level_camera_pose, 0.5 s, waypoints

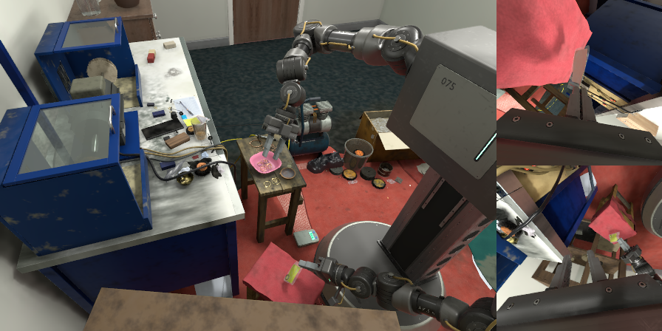R 79 674 709, -33 80 -51, 89 44 11, 31. L 198 975 465, -76 43 48, -48 -88 3, 2. Camera 1456, 0 72 70, 100 0 0
R520668427467580449589544511031 L549744366424543548452412503002

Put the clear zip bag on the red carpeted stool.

L560761360421538549467407519000
